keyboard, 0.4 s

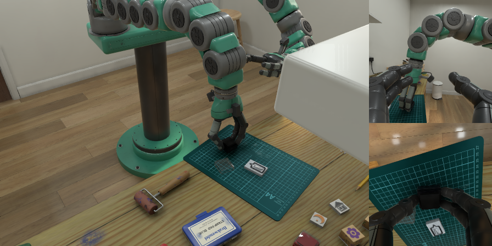R 120 548 650, 11 99 -9, 83 -4 55, 34, tips 0 -27 145, 12 24 147, -12 23 146. L 204 393 821, -75 -26 -61, -63 0 78, 60, tips 0 39 145, 12 -38 146, -12 -37 146. Camera 579, -1 60 80, 100 1 0

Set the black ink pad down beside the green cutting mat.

R> d1 f9 w1 x15
